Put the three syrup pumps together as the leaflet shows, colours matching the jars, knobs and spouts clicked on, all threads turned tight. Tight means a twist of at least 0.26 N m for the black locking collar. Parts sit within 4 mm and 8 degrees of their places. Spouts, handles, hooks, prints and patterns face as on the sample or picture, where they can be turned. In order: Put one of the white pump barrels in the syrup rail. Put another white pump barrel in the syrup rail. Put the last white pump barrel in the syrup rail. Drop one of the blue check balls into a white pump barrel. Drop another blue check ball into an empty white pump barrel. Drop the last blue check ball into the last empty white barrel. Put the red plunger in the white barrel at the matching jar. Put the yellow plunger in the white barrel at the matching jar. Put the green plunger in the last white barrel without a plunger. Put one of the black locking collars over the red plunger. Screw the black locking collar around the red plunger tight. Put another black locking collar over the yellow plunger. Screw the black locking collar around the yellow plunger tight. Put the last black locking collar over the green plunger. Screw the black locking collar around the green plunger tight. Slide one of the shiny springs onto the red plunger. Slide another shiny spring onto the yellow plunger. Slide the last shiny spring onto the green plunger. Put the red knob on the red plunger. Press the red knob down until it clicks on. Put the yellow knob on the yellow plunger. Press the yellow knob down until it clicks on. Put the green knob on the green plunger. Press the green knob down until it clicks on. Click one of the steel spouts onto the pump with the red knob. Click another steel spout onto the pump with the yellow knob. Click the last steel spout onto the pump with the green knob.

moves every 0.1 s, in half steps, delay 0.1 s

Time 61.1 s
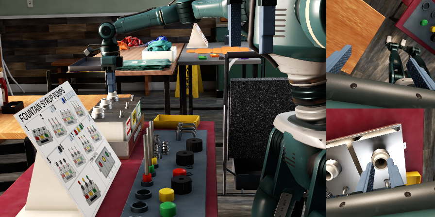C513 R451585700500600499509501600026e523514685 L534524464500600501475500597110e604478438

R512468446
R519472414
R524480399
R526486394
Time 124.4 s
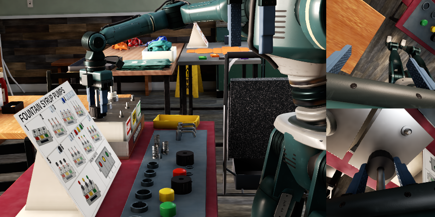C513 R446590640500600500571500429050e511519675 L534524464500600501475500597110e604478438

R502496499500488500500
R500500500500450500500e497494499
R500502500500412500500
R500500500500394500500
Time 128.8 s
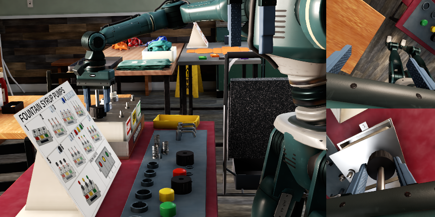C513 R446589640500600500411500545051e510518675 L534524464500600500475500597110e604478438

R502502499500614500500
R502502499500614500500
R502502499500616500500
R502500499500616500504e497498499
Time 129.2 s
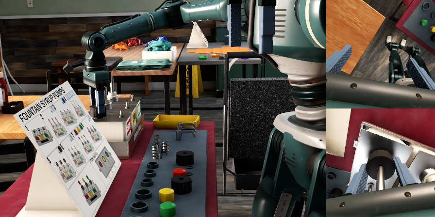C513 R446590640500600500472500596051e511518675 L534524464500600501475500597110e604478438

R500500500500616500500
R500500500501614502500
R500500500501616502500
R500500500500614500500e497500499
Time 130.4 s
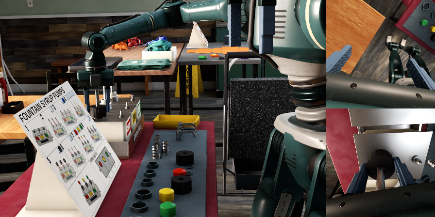C513 R446590640500600500599500510050e510518675 L534524464500600501475499597110e604478438

R501502502500546500500
R501502502500578500500
R501502497500564500500
R501500497500530500500
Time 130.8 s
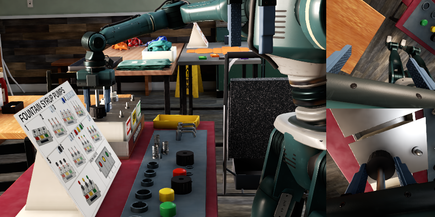C513 R446590640500600500596500474051e511518675 L534524464500600501475499597110e604478438

hold
hold
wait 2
R502500499500494500500
R502500499500488500500
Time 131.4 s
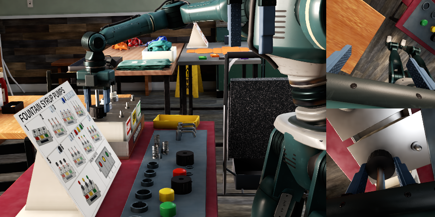C513 R446590640500600500596500471050e511518675 L534524464500600501475499597110e604478438

hold
R502500499500494500500
hold
hold
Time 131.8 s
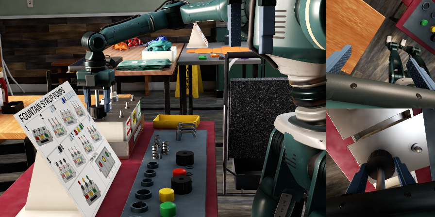C513 R446590640500600500597500475050e511518675 L534524464500600501475499597110e604478438

R502500499500520500500
R502500499500540500510
R502500499500530500500
R500500500
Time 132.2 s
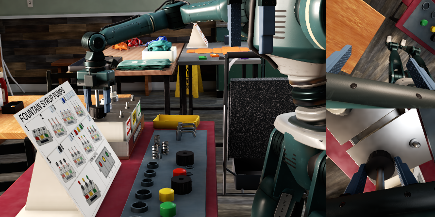C513 R446590640500600500591500458060e511519675 L534524464500600501475499597110e604478438

hold
R498498501
R500482500
R500462500
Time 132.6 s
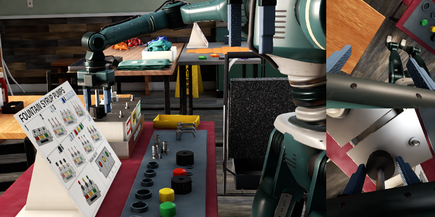C513 R446588640500600500590500457060e511518675 L534524464500600501475500597110e604478438

R500434500e505474507
R503412497500498500500
R519410489500490500500
R539426479500480500504
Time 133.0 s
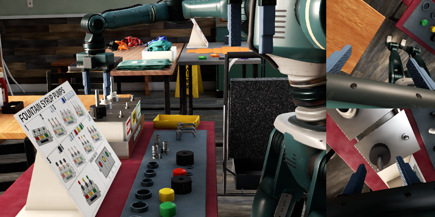C513 R448571639500600500592500460060e513513678 L534524464500600501475500597110e604478438

R562462466500472500500
R579498455499468498500
R587524452499466498500
R587538452500466500500
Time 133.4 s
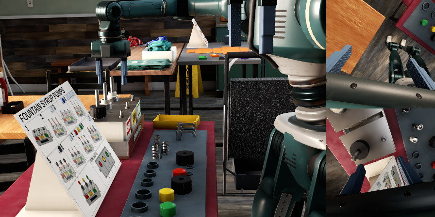C513 R464569631500600500599500483064e519512682 L534524464500600501475499597110e604478438

R585546453500466500500
R581548455499466498500
R579552455499466498500
R577556456499466498500
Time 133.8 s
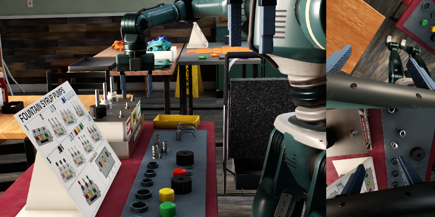C513 R483579621499600500600501509064e522515684 L534524464500600501475499597110e604478438

R577558456499466498500e492512495
R576558457500466500500e483510489
R574560457500468500500e480522486
R571564461499468498500e475530479
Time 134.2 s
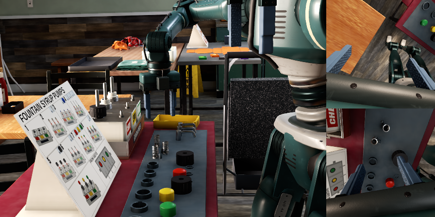C513 R500592612500600500594500534064e519518682 L534524464500600501475499597110e604478438

R568568464499466498500
R558568467500468500500
R538558477500476500500
R519542489500484500500
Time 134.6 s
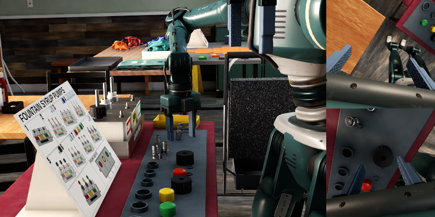C513 R512607605500600500584500555064e513527676 L534524464500600501475499597110e604478438

R507522497
hold
hold
hold
hold
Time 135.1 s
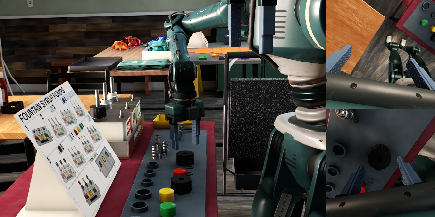C513 R513609605500600500582500557064e513528675 L534524464500600501475499597110e604478438

hold
R498500501
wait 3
R500510500
R498522501
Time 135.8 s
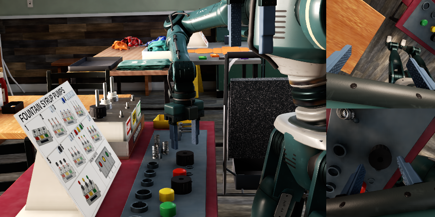C513 R513610605500600500582500557064e513528675 L534524464500600501475499597110e604478438

R500532500498498501500
R499536498
R500532500
R500524500500500500460
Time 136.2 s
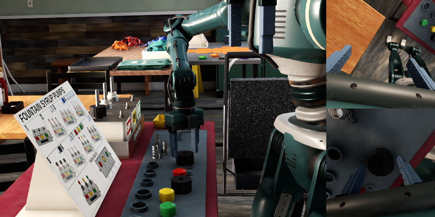C513 R512617605500600499582501558064e513532674 L534524464500600501475499597110e604478438

R500514500500500500460
R500504500500502500460
R500500500
R500500500500500500500
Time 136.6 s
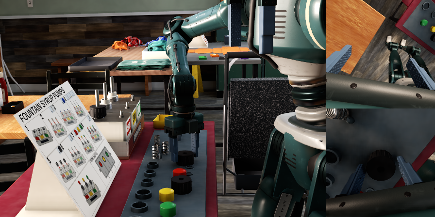C513 R512619605500600499582501557055e513532673 L534524464500600501475499597110e604478438

R500500500500500500460
R500500500500500500490
R500500500500500500490
R500500500500500500490
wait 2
R500488500500496500500e496488500
R499476503500490500500
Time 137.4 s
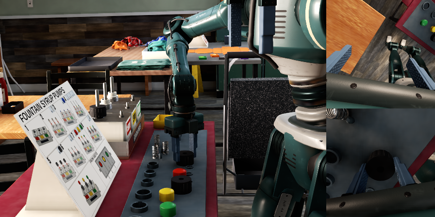C513 R512619605500600500582501557049e512531673 L534524464500600501475499597110e604478438

R492466507500480500500
R488460513500470500500
R482458520500464500500
R479460523502462499500
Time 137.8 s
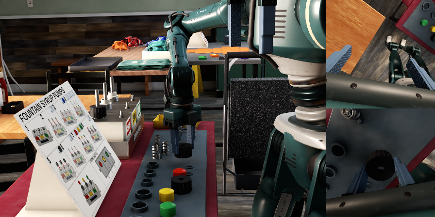C513 R510611607500600499570501571049e515525677 L534524464500600501475499597110e604478438

R477462524502464499500
R476464526500464500500
R475464529500464500500
R475466529500464500500
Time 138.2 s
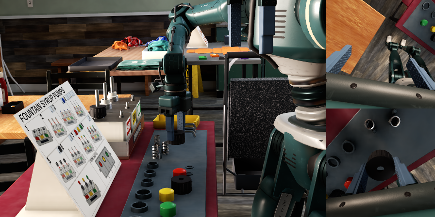C513 R505603612500600500547501588049e520520682 L534524464500600501475499597110e604478438

R474468527500462500500
R474468527500462500500
R473468530500464500500
R473470530502464499500
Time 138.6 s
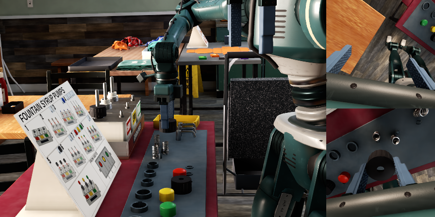C513 R499595618500600499521501598049e525516686 L534524464500600501475499597110e604478438

R473470530502464499500
R473472530500464500500
R471472530500464500500
R471472530501462502500
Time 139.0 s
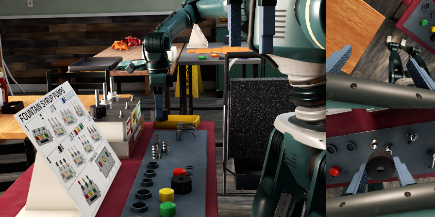C513 R493589625500600499493501600049e530514688 L534524464500600501475499597110e604478438

R471472530501462502500
R471474532500464500500
R470474533500464500500
R470474533500462500500
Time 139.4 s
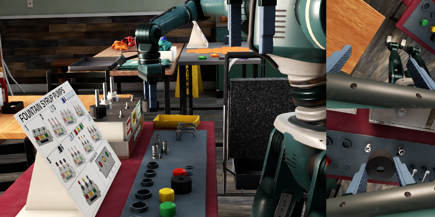C513 R486583632500600499466501594049e533512690 L534524464500600501475499597110e604478438

R470476533502462499500
R469476531500464500500
R469476531500464500500
R470478533501464502500
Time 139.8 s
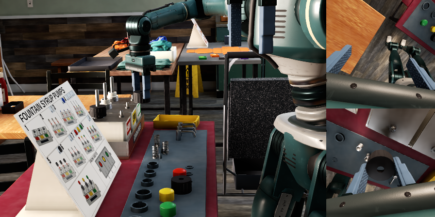C513 R479577639500600499441501581049e534512690 L534524464500600501475499597110e604478438

R470478533501464502500
R470478533500462500500
R468480534502462499500
R468480534503464501500
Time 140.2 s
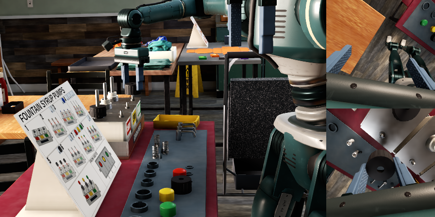C513 R472572646500600499421501561049e533511690 L534524464500600501475499597110e604478438

R468482534501464502500
R468484535500464500500
R467484536500464500500
R467484536500462500500
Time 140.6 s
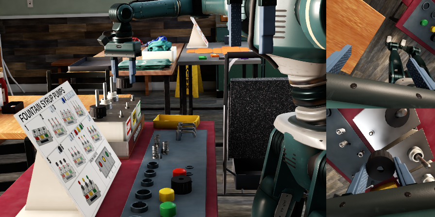C513 R465568653500600500407500537049e531511689 L534524464500600501475499597110e604478438

R466486534500462500500
R467488536501464502500e485490493 Le498500501
R467492536501464502500
R467492536501464502500
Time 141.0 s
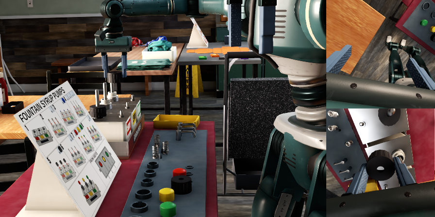C513 R457565661500600499400500509049e528510687 L534524464500600501475500597110e604478438

R467498536502464499500
R468500534502466499500
R476504526500474500500
R485506516501482502500
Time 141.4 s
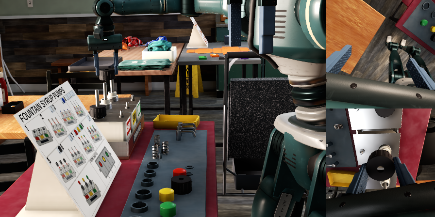C513 R450565669501600500401500483049e523510685 L534524464500600501475500597110e604478438

R494504507
hold
R500500500500500500500
hold
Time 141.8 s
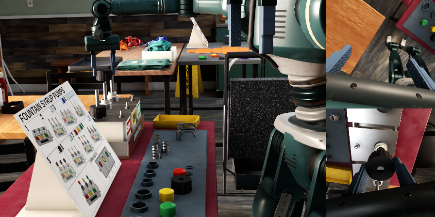C513 R449566670500600500402500478049e523510685 L534524464500600501475499597110e604478438

R500502500
R500516500
R500532500
R500542500
R500542500
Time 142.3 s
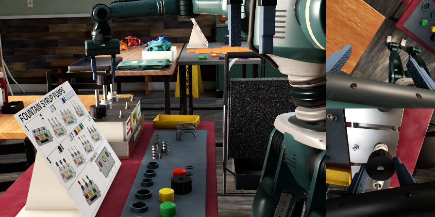C513 R449572670500600500402500478049e522511684 L534524464500600501475499597110e604478438

R500542500
R500540500
R500546500
R501552502
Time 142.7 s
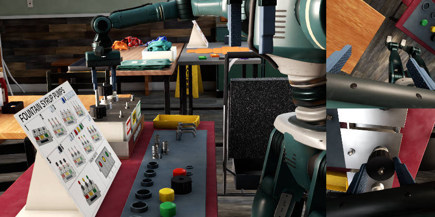C513 R449582670500600500402500478049e521513684 L534524464500600501475499597110e604478438

R501542502
R500526500500498500500
hold
R500502500500500500500
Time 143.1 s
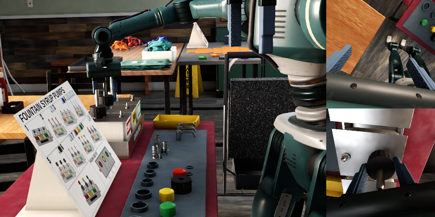C513 R449588670500600500403500477050e520515683 L534524464500600501475499597110e604478438

hold
hold
R500502500500546500500
R500502500500590500500e496496500
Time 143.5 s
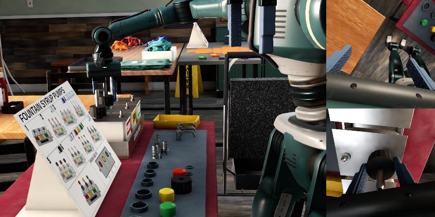C513 R449588670500600500400500491049e520515683 L534524464500600501475499597110e604478438

R500502500500606500500
R500502500500608500500
R500502500500608500500
R500502500500608500500
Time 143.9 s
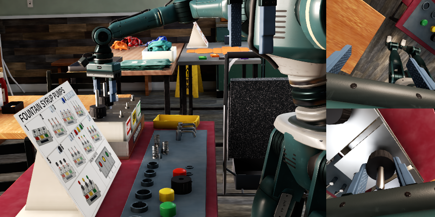C513 R449588670500600500425501566049e520514683 L534524464500600501475499597110e604479438

R500502500500608500500
R500502500500608500500e498492501
R500502500500606500500
R500504500500606500500
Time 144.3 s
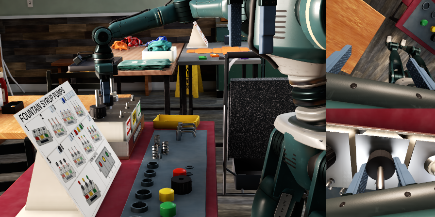C513 R449588670500600500496500600049e520514683 L534524464500600501475499597110e604479438

R500504500500608500500
R500504500500608500500
R500504500500606500500
R500504500500606500500
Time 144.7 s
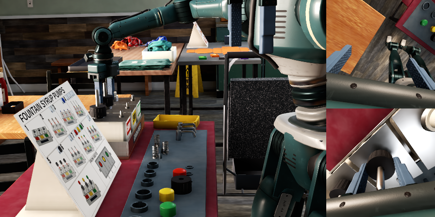C513 R449588670500600500570500571049e520514683 L534524464500600501475499597110e604479438

R500504500500608500500e496496500
R500504500500608500500
R500504500500606500500
R500504500500606500500
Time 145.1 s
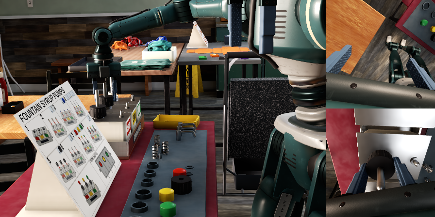C513 R449588670500600500600500498049e520514683 L534524464500600501475499597110e604479438

R500504500500608500500
R500504500500608500500
R500504500500606500500e496494500
R500504500500600500500
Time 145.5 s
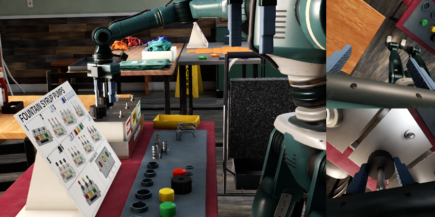C513 R449588670500600500567500426049e520514683 L534524464500600501475499597110e604479438

R500502500500562500500
R500502500500522500500
hold
hold
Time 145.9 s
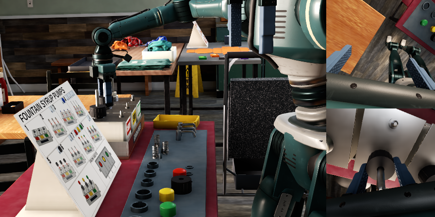C513 R449588670500600500544500410049e520513683 L534524464500600501475499597110e604479438

R500502500500496500511
R500502500500486500500
R500500500500450500500
R500498500500410500500
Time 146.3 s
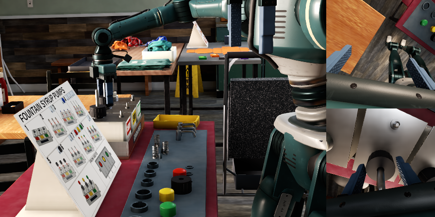C513 R448589670500600500559500419060e520514683 L534524464500600501475499597110e604479438

R500500500500392500500
R500500500500390500500
R500500500500392500500
R500500500499392498500e497496499
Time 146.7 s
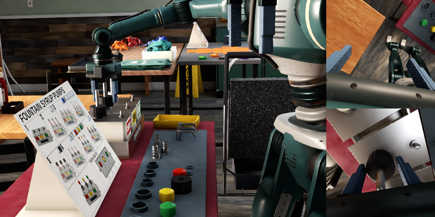C513 R449589670500600500599500488060e520514683 L534524464500600501475499597110e604479438

R500500500499390498500
R500498500500390500500
R500500500500390500500
R500500500498390501500
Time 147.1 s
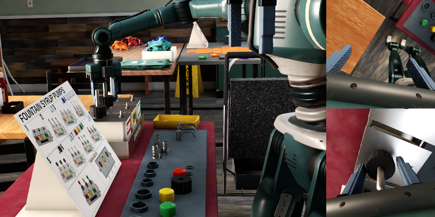C513 R449588670500600500576500566060e520514683 L534524464500600501475499597110e604479438

R500502500500390500500e503496501
R501500502500390500500
R500498500500390500500
R500500500500390500500
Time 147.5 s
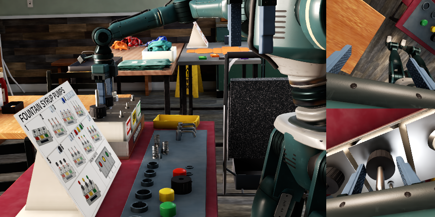C513 R449588670500600499502501600060e520514683 L534524464500600501475500597110e604479438

R500502500500390500500
R500500500500390500500e496494500
R500500500500392500500
R499500498500392500500
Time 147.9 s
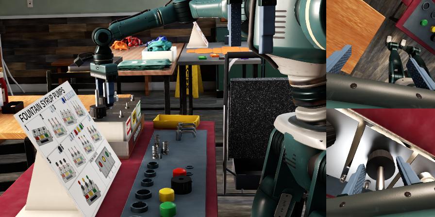C513 R449588670500600499427501569060e520514683 L534524464500600501475499597110e604478438

R500502500500390500500
R500500500500390500500
R501500502500390500500
R500498500500390500500
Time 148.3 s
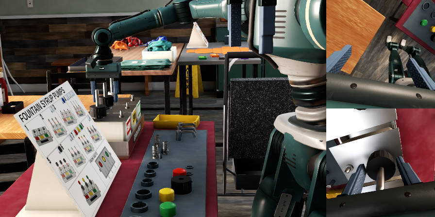C513 R449589670501600499400500492060e520515683 L534524464500600501475499597110e604479438

R500500500500390500500
R500500500500390500500e503494501
R500500500500390500500
R500500500500390500500
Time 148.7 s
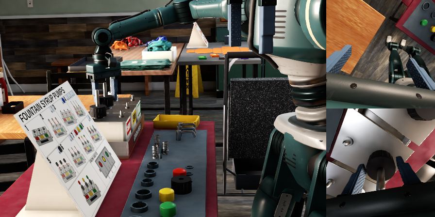C513 R449588670500600500439500420060e520514683 L534524464500600501475499597110e604478438

R500502500500390500500
R500500500498398501485
R500500500500440500500
R501500502500490500500
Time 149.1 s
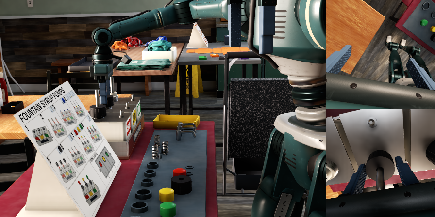C513 R449589670500600500503500400050e520515683 L534524464500600501475499597110e604479438

R500500500500546500500
R500500500500590500500e496496500
R500500500500606500494
R500500500500610500500
